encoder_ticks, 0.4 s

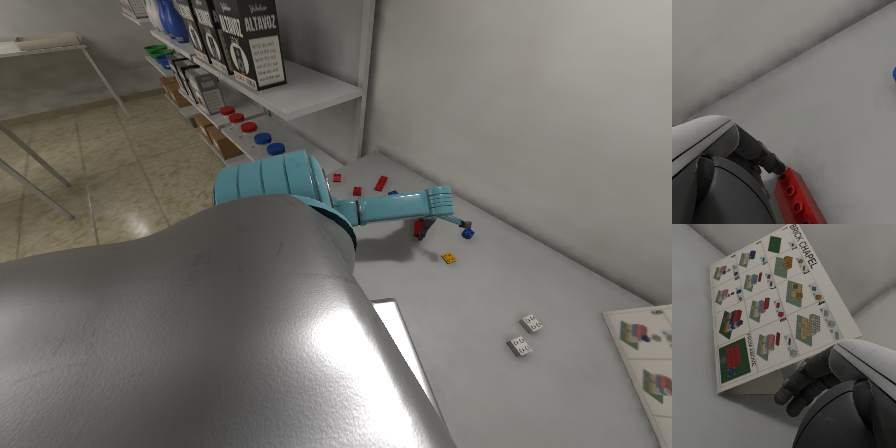R joints 90 77 -80 125 -111 61 -145, 469 -300 237, 0 0 -100, 96 29 0, 51, tips 15 14 124, 21 80 125, 4 79 125. L joints 15 40 -7 96 7 -85 71, 468 490 23, 0 -1 -100, -47 -88 1, 51, tips 15 -3 125, 15 -94 127, 6 -44 74. Torso joints 292. Base. Head 78 49. Camera 91 76 584, 14 65 -75, 98 -21 0
3066,2929,1135,3465,785,2739,400,51,15,14,124,21,80,125,4,79,125,2224,2509,1966,3140,2127,1081,2852,51,15,-3,125,15,-94,127,6,-44,74,292,0,0,2048,2934,2602

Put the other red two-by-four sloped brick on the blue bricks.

3066,2929,1135,3465,785,2739,400,51,15,13,124,21,80,125,4,79,125,2224,2508,1966,3140,2126,1082,2852,52,15,-5,126,15,-93,127,6,-44,75,292,0,0,2048,2934,2602
